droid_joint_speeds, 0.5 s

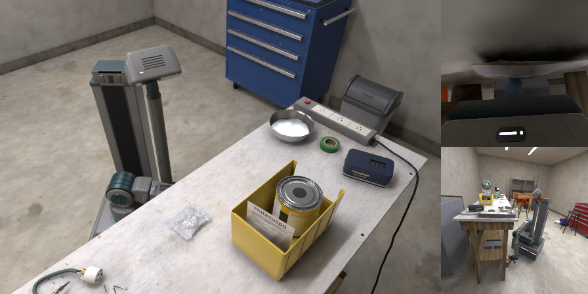R joints -88 96 14 83 -120 69 171, 149 517 33, 73 42 -54, -50 87 0, 0. Torso joints 19. Camera 933 396 1589, -74 0 -67, -1 100 1

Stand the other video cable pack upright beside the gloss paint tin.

[0.04, 0.08, 0.27, 0.17, -0.10, 0.35, 0.07, 1.00, 0.003]
